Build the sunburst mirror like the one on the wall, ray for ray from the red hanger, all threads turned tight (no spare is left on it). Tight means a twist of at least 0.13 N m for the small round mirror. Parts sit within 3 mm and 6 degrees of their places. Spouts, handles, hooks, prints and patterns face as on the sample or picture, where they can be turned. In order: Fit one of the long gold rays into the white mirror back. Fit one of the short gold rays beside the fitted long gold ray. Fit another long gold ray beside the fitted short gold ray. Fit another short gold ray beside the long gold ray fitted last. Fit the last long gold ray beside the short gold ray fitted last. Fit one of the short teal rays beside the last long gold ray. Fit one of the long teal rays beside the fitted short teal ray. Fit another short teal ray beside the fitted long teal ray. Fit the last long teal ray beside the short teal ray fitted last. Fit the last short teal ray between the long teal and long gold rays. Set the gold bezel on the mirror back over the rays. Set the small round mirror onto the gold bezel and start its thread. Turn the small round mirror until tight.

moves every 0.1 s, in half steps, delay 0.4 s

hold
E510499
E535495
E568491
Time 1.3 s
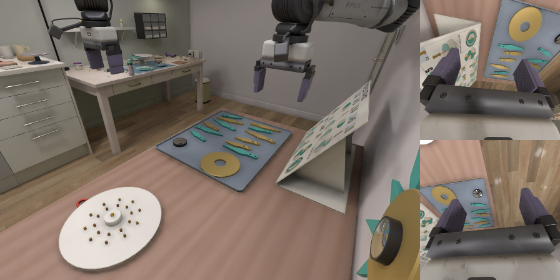C532 R421540406500600500418500558094e392475479 L539543367500600500418500558094e613495403

E596487
E609485
E602486
E576490
hold
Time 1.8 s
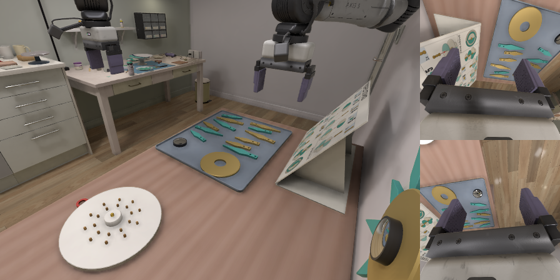C532 R421540406500600500418500558094e392475479 L539543367500600500418500558094e613495403

hold
hold
hold
hold
hold
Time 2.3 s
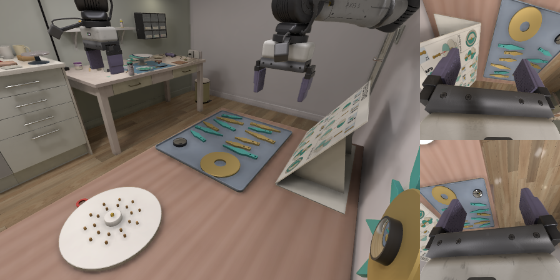C532 R421540406500600500418500558094e392475479 L539543367500600500418500558094e613495403

hold
B501500498
B504500490
B509500478
B515500466
B520501455
B524502445
B528503438
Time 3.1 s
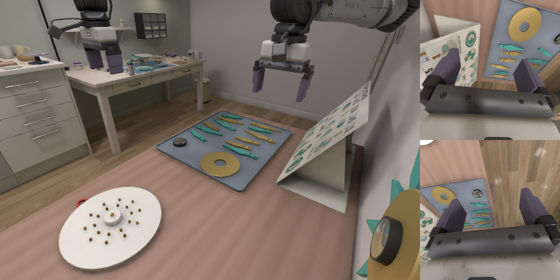C532 R420540406500600500419500559094e391475480 L537543367500600500419500559094e611495402

B530505432
B532507427
B533508424
B533510424
B531513425
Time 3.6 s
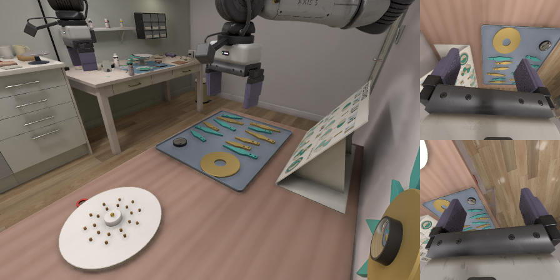C532 R397540416500600500431500572094e382475494 L505543356500600500431500572094e584495377

B528513429
B526513435
B522513443
B517512452
B513510462
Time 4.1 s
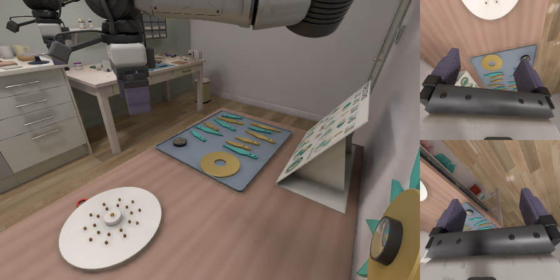C532 R368540436500600500454500589094e376475515 L455543348500600500454500589094e537495346

B509507473
B505504485
hold
hold
hold
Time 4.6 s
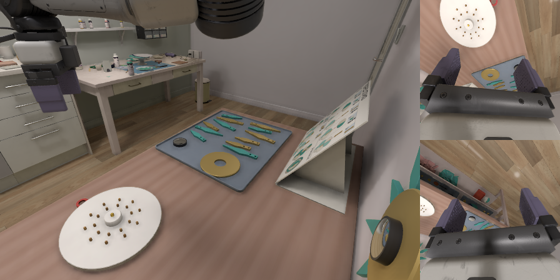C532 R354540454500600500473500596094e378475530 L421543349500600500473500596094e501495331

hold
hold
L503504509500500500460
L504510521500502500460
L509526552500506500460
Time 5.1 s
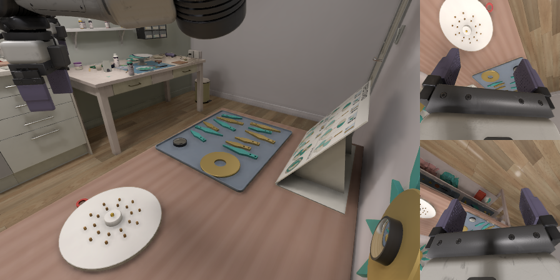C532 R353540456500600500476500597094e379475531 L417543350500600500476500597094e496495329

L516542582500510500500
L523558612500514500500
L529566627500516500460
L534568634500516500461
L536568630500516500500
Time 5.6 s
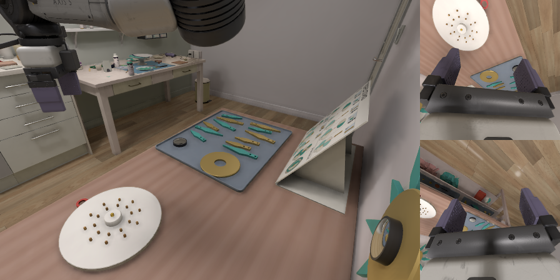C532 R353540456500600500476500597094e379475531 L419547358500600500479500598091e496497331

L539568626502516500500
L544568621502516500500
L551570616500516500500
L556570613500516500500
L561568608500516500500
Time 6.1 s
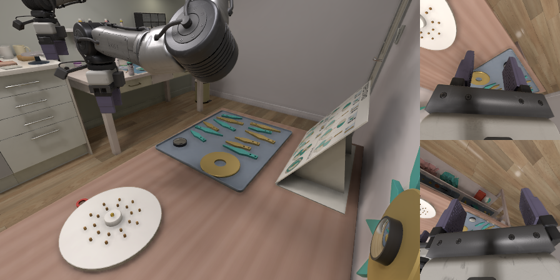C532 R353540456500600500476500597094e379475531 L428565393500600499494501600046e495514345

L566568603500516500500
L573566596500516500500
L580564591500516500500
L587556584502516500500
L594542581502516500500e535514545
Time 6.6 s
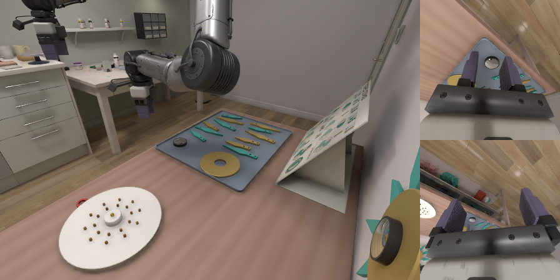C532 R353540456500600500476500597094e379475531 L443584424500600499509501600039e498528364

L601524574500516500500e538508539
L606510569500516500500e545504536
L611504564500516498500
L615502560500516498500
L620500557500516500500
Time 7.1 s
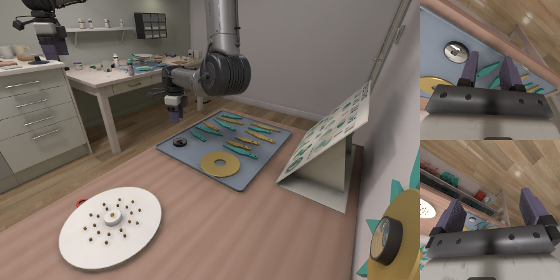C532 R353540456500600500476500597094e379475531 L466599448500600500524500597039e507535379

L623500554500516500500e552494529
L625500550500516500500e548492529
L620502545500516500500
L603506538502514500500
L576514527502510498500
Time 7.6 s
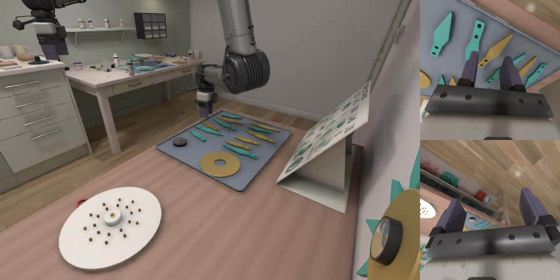C532 R353540456500600500476500597094e379475531 L498600465500600500539500592039e521535389

L542516513
L517510505500502500500
L504506503
hold
L498500500
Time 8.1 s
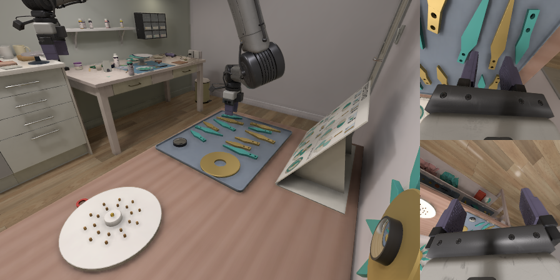C532 R353540456500600500476500597094e379475531 L525602475500600500550500587039e533532397

hold
hold
L501500504
L503500509
L505504509
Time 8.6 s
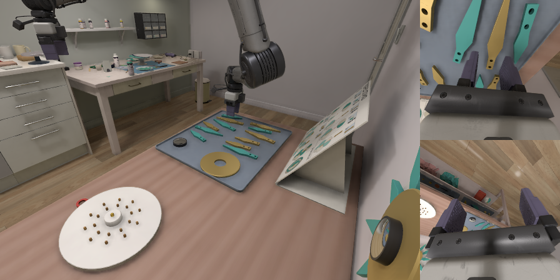C532 R353540456500600500476500597094e379475531 L526603476500600500550500586039e534532398

L503512507
L501526504
L500536502
L500540500e483508513
L500538500
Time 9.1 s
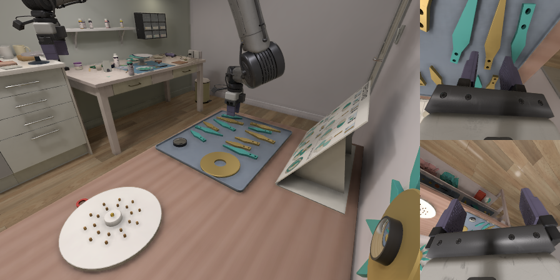C532 R353540456500600500476500597094e379475531 L527604477500600500550500586039e534532399

L498528500
L500516500
L500508500
hold
hold
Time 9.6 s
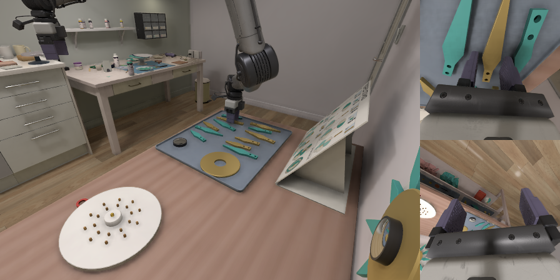C532 R353540456500600500476500597094e379475531 L527613478500600500550500586039e531534403

L500498500500500500461
hold
hold
hold
hold
hold
